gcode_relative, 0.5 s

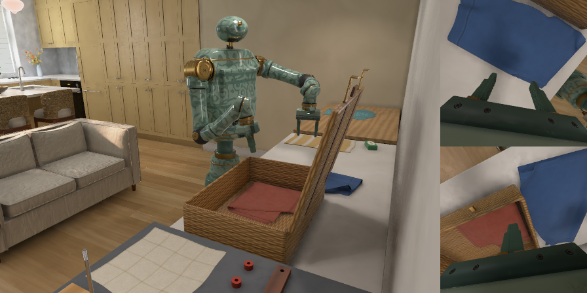R 379 -228 964, 24 8 -97, -9 99 6, 0. L 484 64 997, -1 0 -100, -92 -40 1, 70. Base. Camera 1193 -1306 1405, -65 69 -30, 73 68 -1

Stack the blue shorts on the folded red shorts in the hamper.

T1 G91 G1 X0.1 Y-0.3 Z-0.1
T2 G91 G1 X0.2 Y-0.3 Z-0.1
M100 (base) 13.9 -48.4 4.9
